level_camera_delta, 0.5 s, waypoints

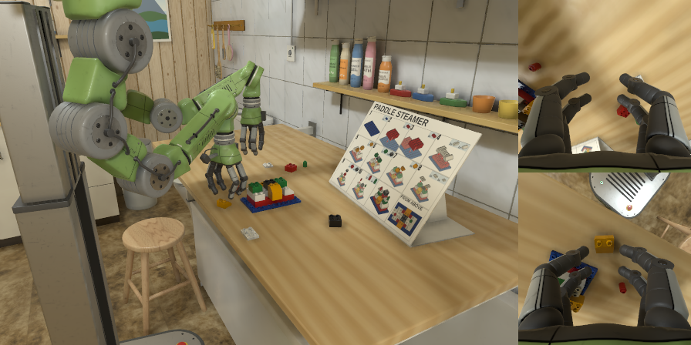R -104 456 1025, 0 100 0, -80 0 60, 43, tips 18 -30 146, 18 29 147, -18 29 146, -18 -29 147. L -29 405 1270, 0 100 0, 29 0 96, 42, tips 18 29 147, 18 -29 147, -18 -29 146, -18 29 147. Base. Camera 1360, -1 36 93, 100 2 0

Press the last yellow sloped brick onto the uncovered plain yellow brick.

R500512500500500500495t500504500i500496500m500497500r500504500 L500499499500500500501t500500500i500501499m500500500r500500500 B501500500
